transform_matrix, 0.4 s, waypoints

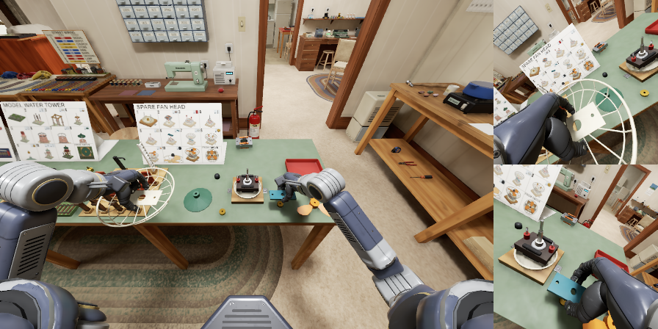R 475 -143 82, 0 21 -98, 100 1 0, 35, tips 15 21 124, 24 71 125, 7 71 125, -10 42 56, -22 42 51. L 383 310 194, 0 -6 -100, -100 0 0, 33, tips 15 -14 124, 16 -79 125, 6 -45 63, -10 -42 56, -22 -42 51. Base. Head 0 45. Camera 106 -7 609, 71 0 -70, 0 -100 -1
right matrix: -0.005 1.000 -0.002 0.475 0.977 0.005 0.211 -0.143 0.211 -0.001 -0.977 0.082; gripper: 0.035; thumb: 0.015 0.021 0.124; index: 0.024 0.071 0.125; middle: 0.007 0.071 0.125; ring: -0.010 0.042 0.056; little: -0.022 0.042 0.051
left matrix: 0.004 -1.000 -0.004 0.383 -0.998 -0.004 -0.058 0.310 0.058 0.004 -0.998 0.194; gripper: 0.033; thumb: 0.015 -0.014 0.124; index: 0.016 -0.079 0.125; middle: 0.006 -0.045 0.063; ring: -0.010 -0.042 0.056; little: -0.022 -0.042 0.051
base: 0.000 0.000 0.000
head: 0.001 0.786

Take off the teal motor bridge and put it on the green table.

right matrix: -0.006 1.000 0.000 0.474 0.977 0.006 0.213 -0.143 0.213 0.001 -0.977 0.030; gripper: 0.021; thumb: 0.016 0.036 0.121; index: 0.023 0.063 0.124; middle: 0.006 0.064 0.123; ring: -0.011 0.042 0.056; little: -0.021 0.041 0.051
left matrix: 0.003 -1.000 0.001 0.382 -0.999 -0.003 -0.050 0.309 0.050 -0.001 -0.999 0.195; gripper: 0.019; thumb: 0.016 -0.028 0.123; index: 0.016 -0.064 0.123; middle: 0.006 -0.045 0.062; ring: -0.010 -0.041 0.057; little: -0.021 -0.041 0.052
head: -0.001 0.786
